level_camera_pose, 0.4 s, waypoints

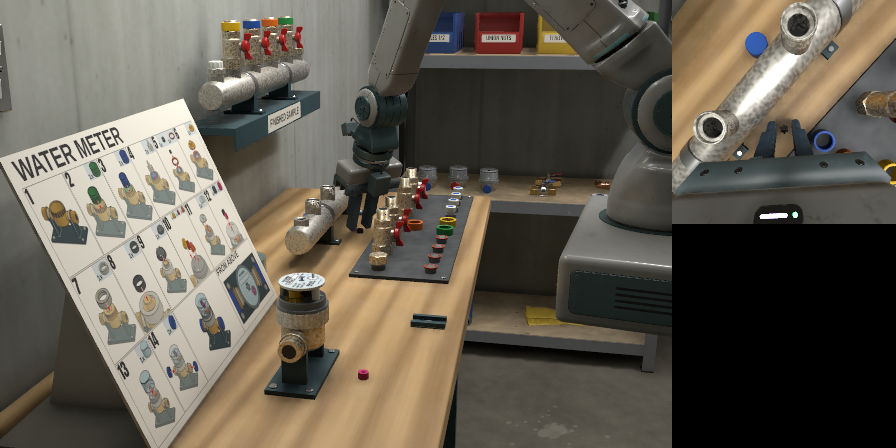R 39 386 1382, -15 96 25, 84 0 54, 21. Camera 401, 0 27 96, 100 1 0
R510597596485596525584500554021

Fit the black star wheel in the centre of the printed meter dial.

R510597596484596525583500555021
